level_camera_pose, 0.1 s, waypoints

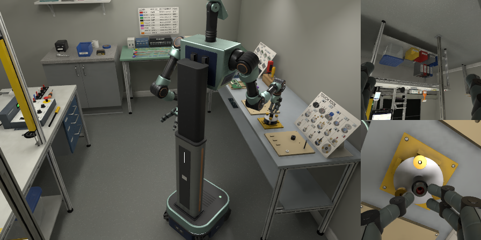R 693 997 1677, 4 100 7, 78 -7 62, 18, tips 0 -18 145, 12 17 147, -12 17 147. L -102 1083 1635, -59 65 -48, 63 0 -78, 126, tips 0 75 145, 12 -74 147, -12 -74 147. Base. Camera 1964, 0 54 84, 100 1 0
R673749669504600507578493562018t500500500i500500500m500500500 L474771659441565452563500422126t500500500i500500500m500500500 B500500500

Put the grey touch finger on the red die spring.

R673749669507599511579488560019 B501500500
